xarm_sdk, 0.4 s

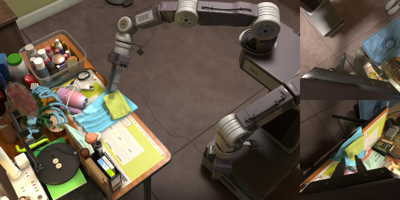R 569 -495 773, 66 36 -66, 13 81 57, 35. L 550 60 863, 0 0 -100, 77 64 0, 30. Camera 1012 257 1905, -38 -43 -82, -76 65 0
right.set_servo_cartesian([568.8, -495.1, 772.8, 139.2, 29.5, 147.9])
right.set_gripper_position(270)
left.set_servo_cartesian([549.7, 60.2, 863.5, 180.0, 0.0, 129.9])
left.set_gripper_position(235)

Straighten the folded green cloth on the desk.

right.set_servo_cartesian([573.0, -491.0, 760.6, 147.3, 27.8, 154.4])
right.set_gripper_position(193)
left.set_servo_cartesian([549.9, 60.3, 863.5, 180.0, 0.0, 129.9])
